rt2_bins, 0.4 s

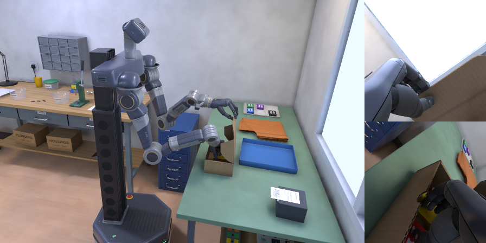R 513 -91 32, 30 1 -95, 6 100 3, 44, tips 15 18 124, 21 77 125, 4 76 125, -12 77 122, -28 79 110. L 579 -76 270, 68 -13 -73, -71 15 -69, 1, tips 15 -38 124, 20 -54 126, 4 -53 125, -12 -54 121, -28 -55 109. Base. Camera 405 -1384 816, -6 91 -41, 100 8 3

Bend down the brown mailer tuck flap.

0 128 128 128 128 128 128 140 128 128 128 128 128 128 128 128 128 128 128 128 128 128 128 104 132 113 119 84 131 255 128 128 128 128 128 128 128 128 128 128 128 128 128 128 128 128 128 128
